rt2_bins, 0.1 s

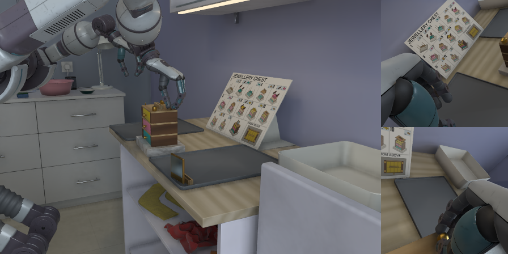R 647 19 184, 0 -4 -100, 79 -61 3, 6, tips 21 46 152, 34 72 153, 9 72 153. L 501 412 270, 5 -1 -100, -97 23 -5, 28, tips 22 -34 153, 34 -83 155, 9 -82 154. Base. Camera 529 -1208 388, 15 96 -23, 99 -15 0

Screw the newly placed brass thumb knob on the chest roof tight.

0 128 129 128 128 127 91 255 128 128 128 128 128 128 128 128 128 128 128 128 128 128 128 194 128 128 128 128 128 128 128 128 128 128 128 128
